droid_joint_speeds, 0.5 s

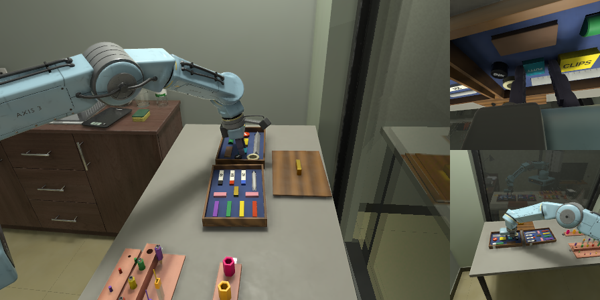R joints 9 78 18 42 -48 65 -138, 790 -65 25, 13 -14 -98, 76 65 0, 31. Torso joints 507. Camera 241 -637 486, 56 66 -50, 74 -67 -6

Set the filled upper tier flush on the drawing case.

[0.09, -0.20, 0.02, 0.28, 0.10, -0.12, 0.28, 0.57, 0.000]
